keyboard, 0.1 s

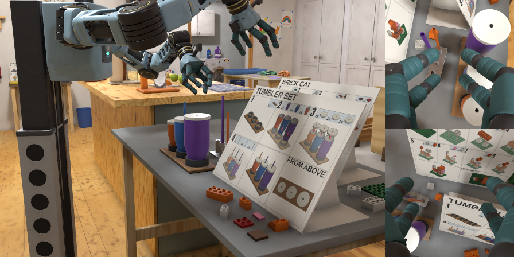R 192 9 1158, 47 80 38, 62 0 -78, 84, tips 19 -50 131, 19 51 131, -19 50 131, -19 -50 131. L 30 141 1337, 36 73 -58, -85 0 -53, 24, tips 19 20 131, 19 -20 131, -19 -20 131, -19 20 131. Base. Camera 386, 0 21 98, 100 1 0

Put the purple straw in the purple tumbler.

L> d10 r1 q2
